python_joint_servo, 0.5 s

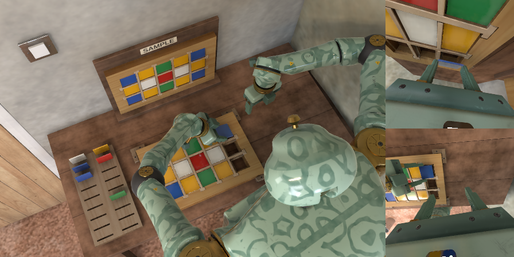R joints 91 51 -100 118 -126 96 38, 395 -216 225, 0 1 -100, 0 -100 -1, 72. L joints 67 4 -104 59 122 -46 131, 442 -101 59, -10 -60 -79, 99 -16 -1, 55. Torso joints 438. Base. Camera -21 288 1384, 36 -21 -91, -55 -84 -2
right.servo_j([1.583, 0.895, -1.740, 2.054, -2.197, 1.675, 0.666])
right.gripper.move(0.072)
left.servo_j([1.174, 0.074, -1.810, 1.037, 2.128, -0.794, 2.291])
left.gripper.move(0.055)
torso.move(0.438)
base.move(0.000, 0.000, 0.000)

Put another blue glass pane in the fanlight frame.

left.servo_j([1.144, 0.069, -1.789, 1.008, 2.130, -0.788, 2.245])
left.gripper.move(0.045)
